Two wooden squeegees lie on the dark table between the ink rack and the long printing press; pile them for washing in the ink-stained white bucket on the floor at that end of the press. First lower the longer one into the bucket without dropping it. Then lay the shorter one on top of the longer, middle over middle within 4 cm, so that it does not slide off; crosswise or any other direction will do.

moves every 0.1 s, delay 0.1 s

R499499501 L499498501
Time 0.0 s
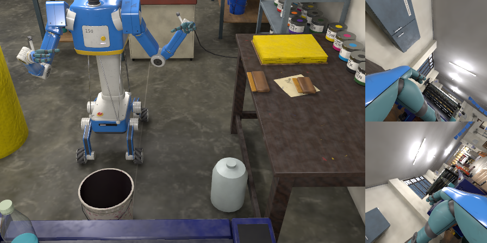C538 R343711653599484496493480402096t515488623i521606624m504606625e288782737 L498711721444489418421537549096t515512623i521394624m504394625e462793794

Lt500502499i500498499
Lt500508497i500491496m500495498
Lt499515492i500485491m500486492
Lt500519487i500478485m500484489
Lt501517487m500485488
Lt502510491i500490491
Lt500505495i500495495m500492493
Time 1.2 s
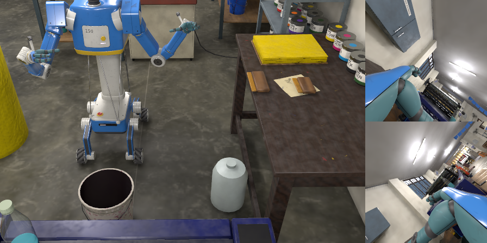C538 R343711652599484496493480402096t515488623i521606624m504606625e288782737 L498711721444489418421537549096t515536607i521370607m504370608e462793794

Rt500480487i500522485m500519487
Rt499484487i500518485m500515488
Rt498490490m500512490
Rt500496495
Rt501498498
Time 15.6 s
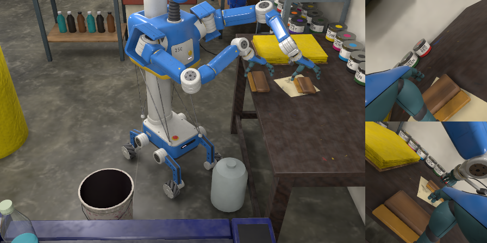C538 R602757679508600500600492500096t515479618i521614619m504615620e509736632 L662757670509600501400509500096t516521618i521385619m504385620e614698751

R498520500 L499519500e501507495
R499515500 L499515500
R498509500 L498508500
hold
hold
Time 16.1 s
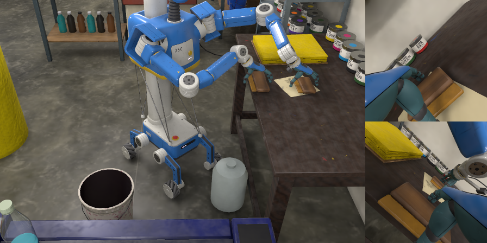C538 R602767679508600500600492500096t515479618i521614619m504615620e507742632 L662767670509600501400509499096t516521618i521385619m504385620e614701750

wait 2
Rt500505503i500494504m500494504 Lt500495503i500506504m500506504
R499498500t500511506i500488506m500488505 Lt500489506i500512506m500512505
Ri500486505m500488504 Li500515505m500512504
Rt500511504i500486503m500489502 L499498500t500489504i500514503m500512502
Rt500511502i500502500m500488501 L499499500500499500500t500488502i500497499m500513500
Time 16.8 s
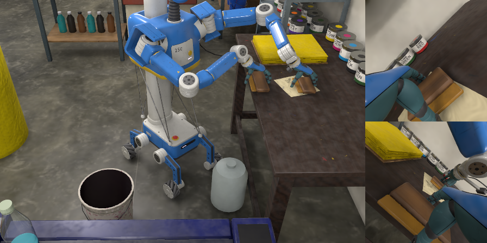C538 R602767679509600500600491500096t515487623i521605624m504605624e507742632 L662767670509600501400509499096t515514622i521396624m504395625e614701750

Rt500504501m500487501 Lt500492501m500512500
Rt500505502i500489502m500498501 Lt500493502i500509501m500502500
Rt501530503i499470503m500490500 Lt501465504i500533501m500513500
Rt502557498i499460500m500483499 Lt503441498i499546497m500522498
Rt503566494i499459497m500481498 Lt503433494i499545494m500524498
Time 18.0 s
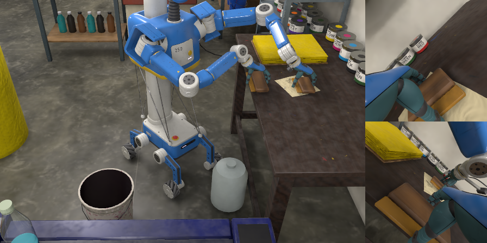C538 R601767679508600500600492500089t515493624i521597625m504598625e507742632 L662767670508600501400508498089t515508624i521404625m504404625e614701749

R499466500 L498464500
R496457498500501499500 L494454500499501498500
R489455489499505498500 L485449499499503496500e495478507
R481461478497510496500 L474451498499506494500
R475473469496513495500 L462457495498508491500
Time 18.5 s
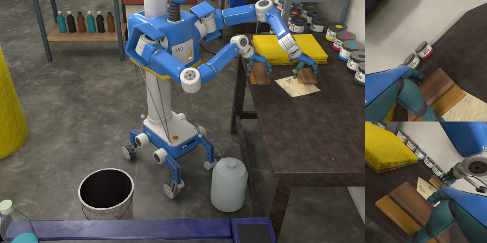C538 R600751677509600499600491498089t515493625i521597625m504598625e508734630 L660750670511599499401511500089t515508624i521404625m504404625e613694752

R472483464496516494500e476494478 L455462494498510489500
R470490462496517493500 L451466495498511488500
R470492462495517493500 L450467495497511488500
R470493462495517494500 L449468495497511488500
R471493462495517494500 L448469495497511488500e494485500
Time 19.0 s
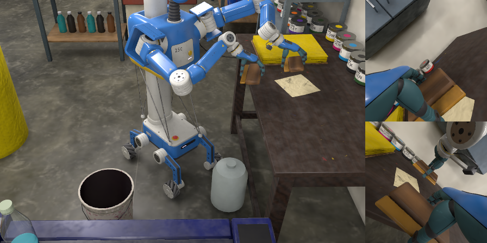C538 R589743661518598490595480475089t515493625i521597625m504598625e496732620 L642733667527596493405527515089t515508624i521404625m504404625e610686759

R471494462496517494500 L449469495497511488500e493484498
R471494462495517494500 L450469495498511487500
R470494462495517494500 L452470495498511488500
R471493462495517494500 L456473495498510489500
R471494463495517494500 L466479497498507492500
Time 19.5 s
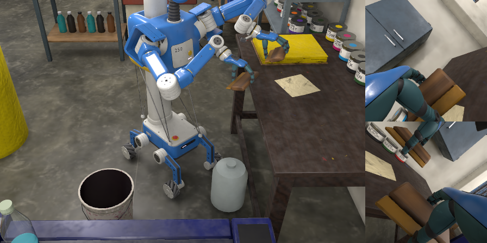C538 R573741638523594474578466448089t515493624i521597625m504598625e482733613 L615716664546586480420551532089t515508624i521404625m504404625e607679758

R472494463495517493500e474499492 L476485498499505495500
R472494463495517493500e474498493 L487491499499503497500
R472493463495517494500e474498493
R472494463496517494500e477499496 L499498501500500500500
R472494463496517494500e476500496
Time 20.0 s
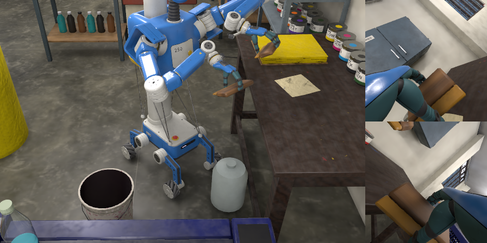C538 R558738618524588459555453431089t515493624i521597625m504598625e468733609 L604709662552581473428558537089t515508624i521404625m504404625e606676756

R474494465496516494500e478500497
R477494471496514495500e483499498
R482495477497511496500e488498499
R488496485497508497500
R494497493
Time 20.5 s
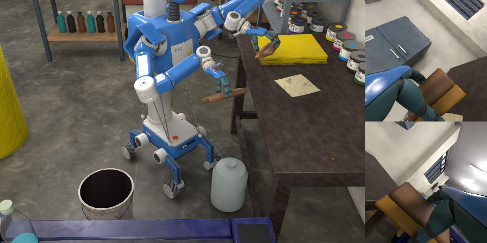C538 R546736601520583448530444423089t515493624i521597625m504598625e458732607 L604710662552582474427558537089t515508624i521404625m504404625e606676756

hold
R499498501
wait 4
R499498502 L499499502
hold
R500498502
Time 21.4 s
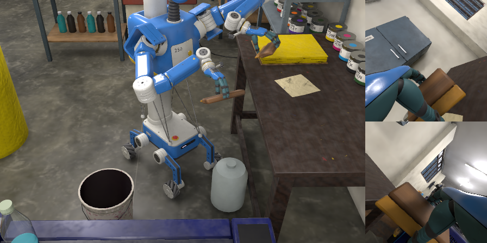C538 R544736599519582446527443423089t515493624i521597625m504598625e456732607 L604710663552582474427558537089t515508624i521404625m504404625e606676756

hold
hold
hold
B498498497
B492490487
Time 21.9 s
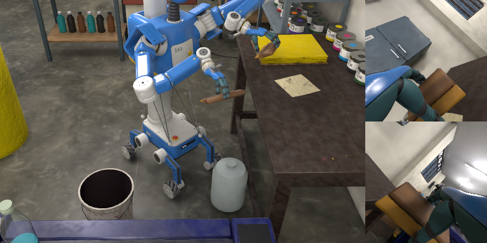C538 R545736599519582446527443423089t515493624i521597625m504598625e457732607 L604710663552582474427558537089t515508624i521404625m504404625e606676756

L497497501 B484480473
B475470460
B468462449
B462457440
B460455436
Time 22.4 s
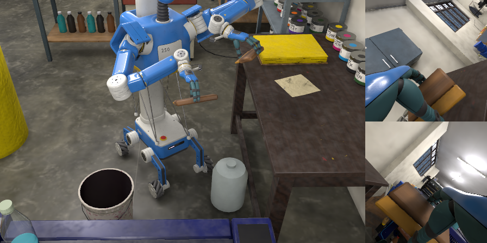C538 R506736592511582444516443420089t515493624i521597625m504598625e425732611 L574710646547582467433558547089t515508624i521404625m504404625e590676740

B459454435
B461457438
Ri500460497m499475498 B466462445
B471467453
B479475465
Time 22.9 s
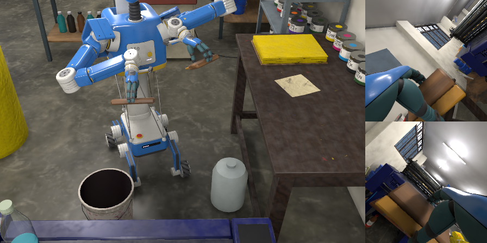C538 R439736592499582443497443418089t515493624i521597625m504598625e366732629 L518709630539581457446558561089t515508624i521404625m504404625e556676717

B487485479
B496493490
B504490490
B511478479
B516463467
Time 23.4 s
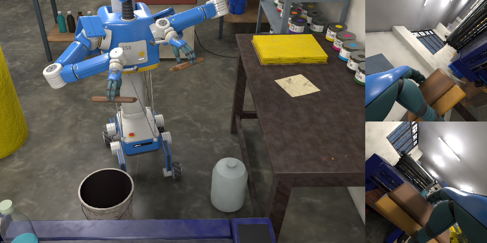C538 R422735593493582443492442419089t515493624i521597625m504598625e347732637 L504710625535582454450558564089t515508624i521404625m504404625e544676710

B519453458
B521447453
R492499501 B521448453
B519454457
B515464465
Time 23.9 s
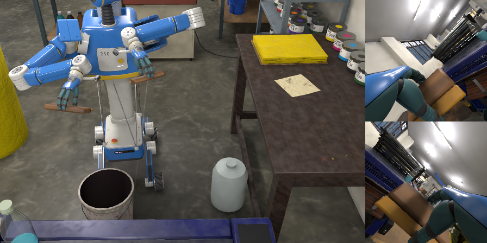C538 R370736577485582445477443421089t515493624i521597625m504598625e307732636 L455710595528581449462558572089t515508624i521404625m504404625e514676674

B510478477
B504491489
hold
hold
hold
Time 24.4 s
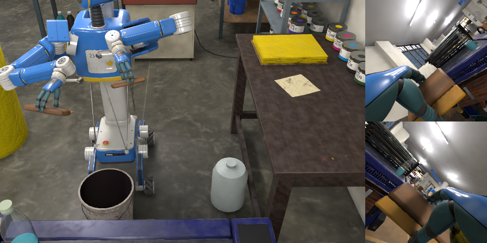C538 R354736575482582446473443422089t515493624i521597625m504598625e292732636 L440710588525581448466558574089t515508624i521404625m504404625e500676662

hold
hold
hold
hold
hold
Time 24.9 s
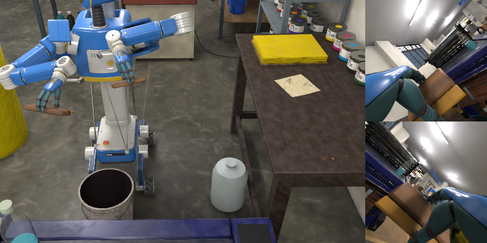C538 R354736576482582446473443423089t515493624i521597625m504598625e291732636 L441710589525581448466558574089t515508624i521404625m504404625e499676661

hold
hold
hold
R500501502 L499501502
R500504502e500507500 L500505502e500507499
R500508501e500511500 L500509501e500512500
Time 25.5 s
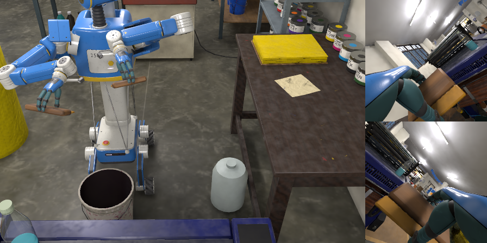C538 R355736576482582446473443423089t515493624i521597625m504598625e291733636 L441710589525582448466558574089t515508624i521404625m504404625e500676661

R500511501e500514499 L500511501e500515500
R500514501e500516500 L500513501e499517500
R500517502e500520500 L500517502e500520500
R500520502e500523500 L500521502e500522499
R500523501e500524501 L500523502e500523498
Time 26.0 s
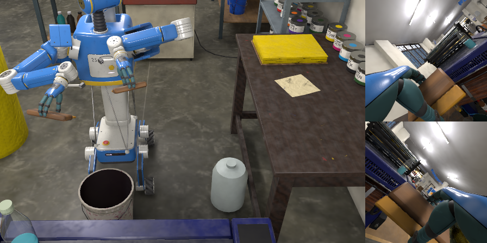C538 R355744576482582446473443423089t515493624i521597625m504598625e291740636 L441718589525582448466558574089t515508624i521404625m504404625e500684661

R500524501e500523501 L500524501e500523498
R500523501e500523500 L500522501e499523499
R500520501e500523500 L499520502e499523499
R500519502e500523500 L499519502e500523499
R500518502e500522500 L500519502e500522499
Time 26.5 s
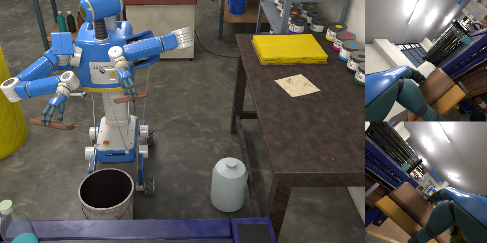C538 R355757576481582446473443423089t515493624i521597625m504598625e291752637 L441730589525581448466558574089t515508624i521404625m504404625e500696661

R500519501e500521500 L500520501e500521500
R500520501e500522500 L500521501e500522500
R500521501e500523500 L500521501e500523499
R500519502e500522500 L500519502e500522499
R500518502e500520500 L500518502e500520500
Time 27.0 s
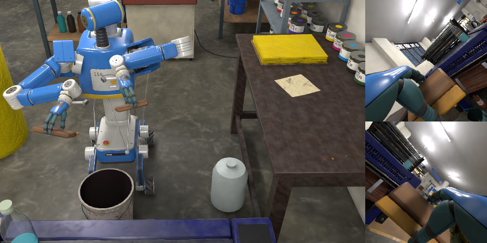C538 R355768576482582446473443423089t515493624i521597625m504598625e291764637 L441742589525582448466558574089t515508624i521404625m504404625e500707661

R500518502e500520500 L500518502e500521500
R499518501e500521500 L500518501e500521500
R500518501e500521500 L500518501e500521500
R500518501e500521500 L500518501e500521500
R500518501e500521500 L500518502e500521500
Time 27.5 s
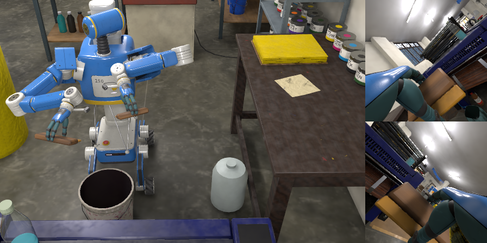C538 R355779576482582446474443422089t515493624i521597625m504598625e291775637 L441753589525582448466558574089t515508624i521404625m504404625e500718661

R500518501e500521500 L500519502e500521500
R500519501e500521500 L499519501e499521499
R500520501e500522500 L499521501e499522499
R500520501e500522500 L500520501e500523499
R500520501e500522500 L500520502e500523500
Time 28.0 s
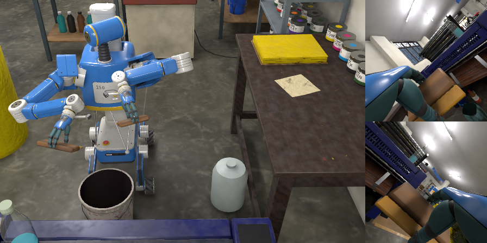C538 R355790576482582446474443423089t515493624i521597625m504598625e291785637 L441763589525582448466558574089t515508624i521404625m504404625e499729661

R500520501e500522500 L500520501e500522500
R500519502e500522500 L500520501e500522500
R500520501e500523500 L500520501e500523499
R500519501e500522500 L500519502e500522500
R500520501e500523500 L500520502e500522500
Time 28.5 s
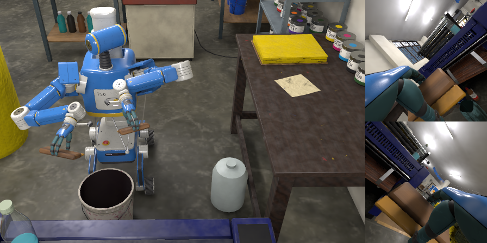C538 R355801576482582446474443423089t515493624i521597625m504598625e291797637 L441775589525581448466558574089t515508624i521404625m504404625e500740661

R500519501e500522500 L500520501e500522499
R500518501e500521500 L500518501e500521499
R500518501e500520500 L500518501e500520499
R500517502e500519500 L500517501e500519500
R500517502e500520500 L500518501e500520500
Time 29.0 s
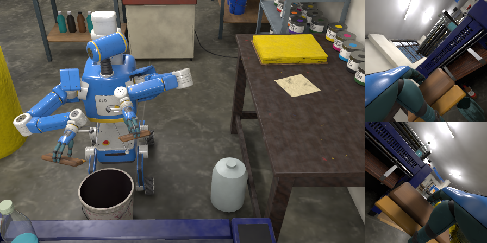C538 R355811576482582446474443423089t515493624i521597625m504598625e291808637 L441785589525582448466558574089t515508624i521404625m504404625e500751661

R500518501e500520500 L500518501e500521500
R500519501e500521500 L500519502e500522500
R500520501e500522500 L500520501e500522499
R500518501e500521500 L499518501e499521499
R500518501e500521500 L499518501e499521500
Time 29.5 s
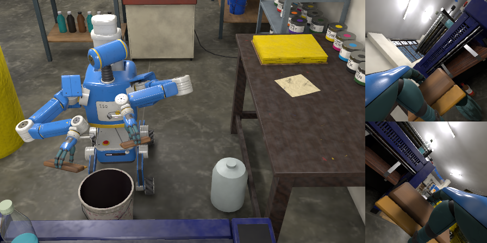C538 R355823576482582446473443423089t515493624i521597625m504598625e291819637 L441797589525582448466558574089t515508624i521404625m504404625e500762661

R500518501e500521499 L500518501e500522500
R500518501t504563494i499461497m501475499e500521499 L500518501e500522501
R500515501e501520499 L500515501e500520501
R500511501e501516499 L500511501e500516501
R500507501e501511499 L500508501e500511500
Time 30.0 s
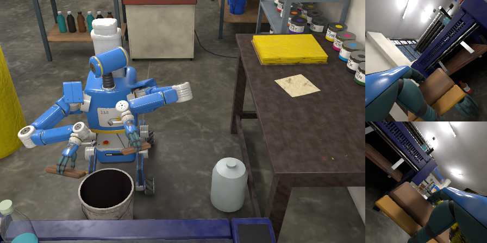C538 R355833576481582446473443423089t515493624i521597625m505598626e291829636 L441807589525582448466558574089t515508624i521404625m504404625e499773661

R500504501 L500505501e500507499
hold
hold
Lt505433493
hold
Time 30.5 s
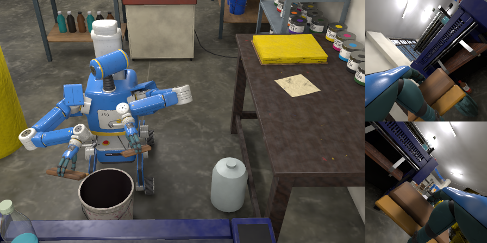C538 R355836576482582446473443423089t515493624i521597625m505597626e291832636 L441810589525582448466558574089t515508624i521404625m504404625e500776661

hold
Re497492500
Re494476500
Re494463500
Re494458501
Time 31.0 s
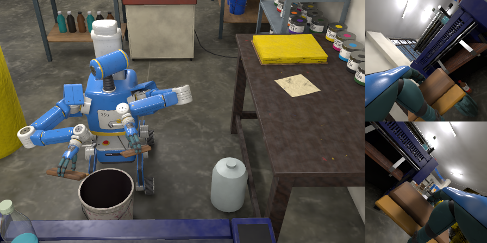C538 R355836576481582446474443423089t515493624i521597625m505597626e290828636 L441810589525582448466558574089t516508624i521404625m504404625e500776661

R500498501e497459502
Re499458503
Re500460504
Re502460505
Re505462505
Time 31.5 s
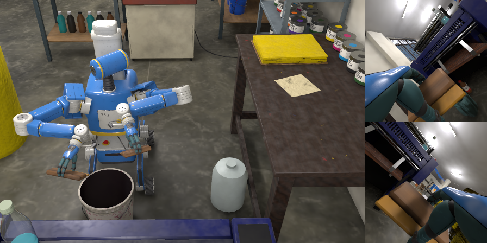C538 R355836576481582445474442423089t515493624i521597625m505597626e288807638 L441810589525582448466558574089t516508624i521404625m504404625e499776661

Re506462506
Re509463506
Re511465506 Lt503434493
Re509471506
hold
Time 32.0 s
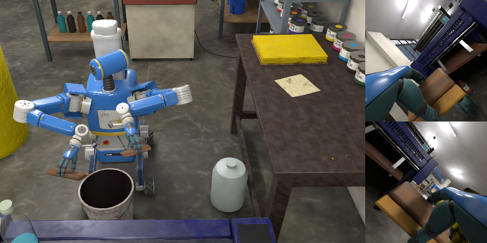C538 R355836576482582445473442423089t515493624i521597625m505597626e292788640 L441810589525581448466558574089t516508624i521404625m504404625e499776661

hold
hold
hold
R503502506502502499500
R507506512504504497500
R512511519507506495500
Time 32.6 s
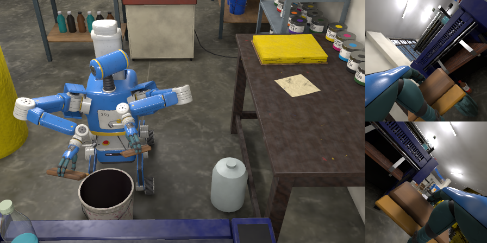C538 R355836576482582447472443422089t515493624i521597625m505597626e294784641 L441810589525582448466558574089t515508624i521404625m504404625e500776661

R516515524510508494500
R519518529512509493500e522502486
R522521532513510492500e524503485
R522521534514510491500e527496489
R522522534514511491500e530489492
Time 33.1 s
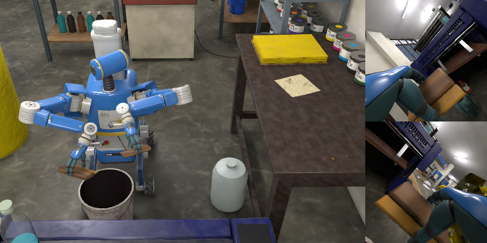C538 R364846589485592464456462419089t515493624i521597625m505597626e303786635 L441810589525582448466558574089t515508624i521404625m504404625e499776661

R521522533513511492500e527492492 Lt502434493
R521524533514511492500e523506489
R521526534514510491500e519516487
R522529536514510491500e518522486
R522531535512509492500e520523487
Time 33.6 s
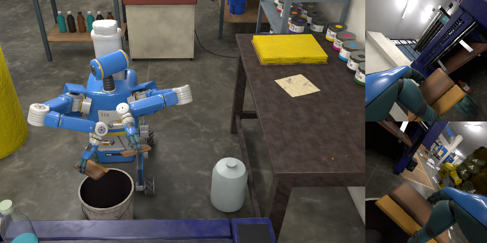C538 R375858606495599488438487423089t515493624i521597625m505597626e316786629 L441810589525582448466558574089t515508624i521404625m504404625e499776661

R521534533511508494500
R518537529507506495500
R514536523504503497500
R510530517
R507522512
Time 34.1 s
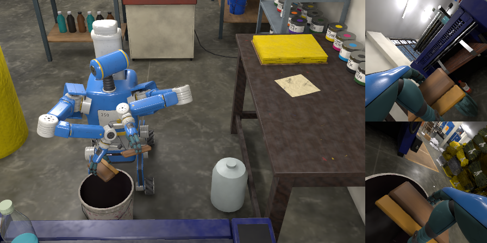C538 R386878624506600506427508432089t515493624i521597625m505597626e327800623 L441810589525582448466558574089t514508624i521404625m504403625e499776661

R503511506
hold
hold
hold
R500498501
B501499500
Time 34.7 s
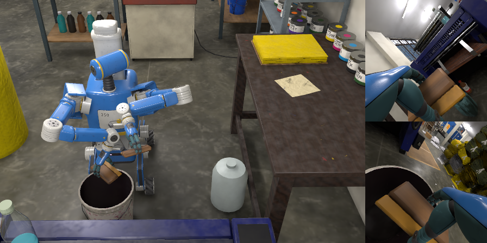C538 R388884627506600506428509432089t515493624i521597625m505597626e330804622 L441810589525582448466558574089t514508624i521404625m504403625e500776661

B510498500
B525497500
B538496500
B542495500
R499498500 B536496500
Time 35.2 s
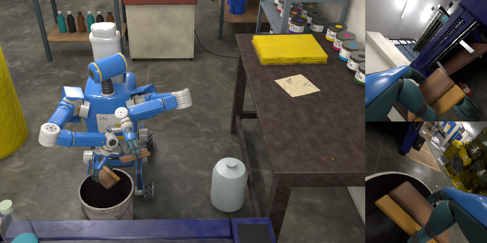C538 R388884617506600506428509432089t515493624i521597625m505597626e330804612 L441810579524582447466558574089t514508624i521404625m504403625e499776652

B521498500
hold
hold
hold
hold
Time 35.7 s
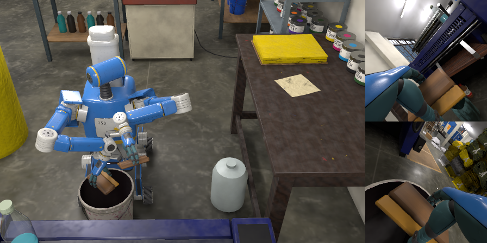C538 R387884607506600506428509432089t515493624i521597625m505597626e329804602 L440810569525581447466558574089t514508624i521404625m504403625e498776641

hold
hold
R502507499
R505518498500501500500
R505532498
R503542498
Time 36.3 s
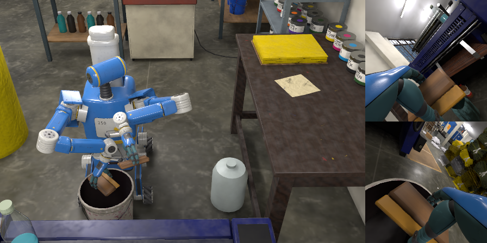C538 R388887607506600506427509432089t515493624i521597625m505597626e330807602 L440810569525582448466558574089t514508624i521404625m504403625e498776642

R500550498
R498554499e509534500 Lt504434493
R497555499e511534502
R498554499e508534503
R498555500e508537505
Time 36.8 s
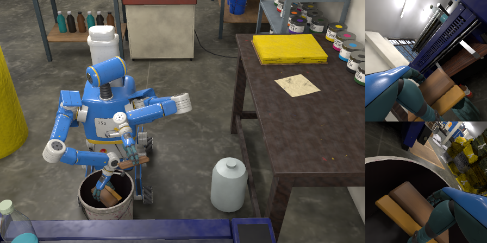C538 R388912606506600507427509432089t515493624i521597625m505597626e336824601 L440810569524582448466558574089t514508624i521404625m504403625e498776642

R498555500e509537507
R498554500e509537509
R499554499e504545514
R500552500e501548517
R500550500
